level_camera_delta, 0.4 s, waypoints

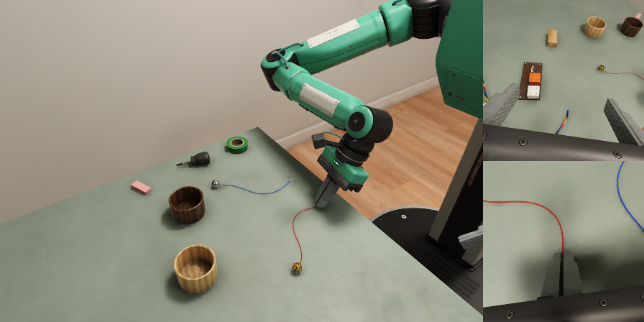R 155 600 586, -42 89 -16, -36 0 93, 2. L 294 415 259, -80 59 7, 9 1 100, 110. Camera 618, -3 63 78, 100 5 0

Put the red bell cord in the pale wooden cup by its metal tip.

R461402404499497502498 L500500500500500500500
